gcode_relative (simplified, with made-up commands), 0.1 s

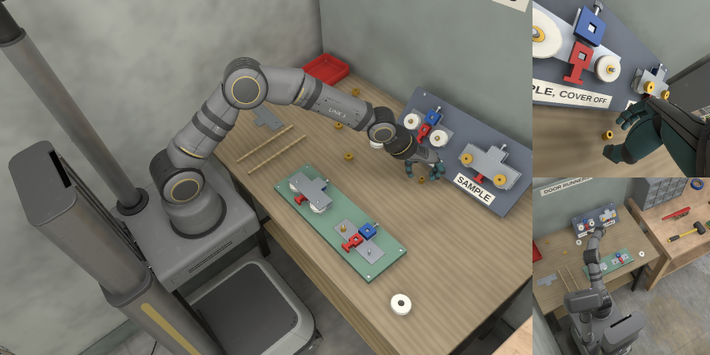R 561 -277 36, 0 0 -100, 71 -71 0, 37, tips 13 15 104, 18 64 106, 3 64 105. Base. Camera -17 -661 891, 25 59 -77, 80 -57 -17

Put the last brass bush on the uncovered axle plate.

G91 G1 X0.0 Y0.0 Z-3.7 A0.0 B0.0 C0.0 S26.1
